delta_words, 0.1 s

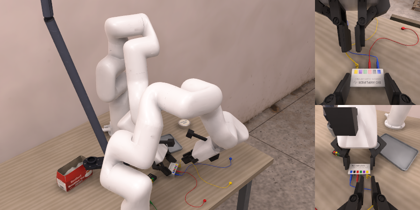R 120 1148 1374, -72 65 22, 29 0 96, 15. L 39 1190 1372, 68 71 -21, -30 0 -96, 69. Camera 1215, 0 54 84, 100 1 0

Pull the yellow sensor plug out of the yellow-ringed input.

R left 11 down 19 away 3 tipaway 0 L right 0 tipaway 0 close 9
